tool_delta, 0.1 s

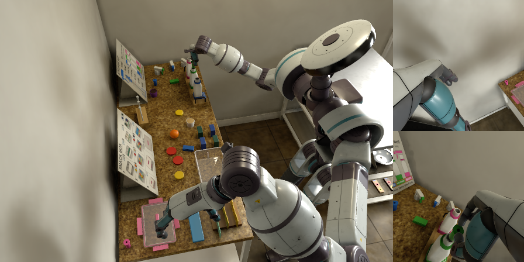R -51 1171 1704, -9 99 10, -18 -12 98, 9, tips 24 36 134, 26 75 136, 9 55 79. L -39 765 386, 0 100 0, 98 0 21, 119, tips 21 14 152, 30 -130 154, 6 -130 154. Base. Camera 1398, -2 73 68, 100 3 0

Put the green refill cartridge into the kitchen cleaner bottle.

R500497502490506500491t501507498i501495498m500500501 L500500500 B500500500
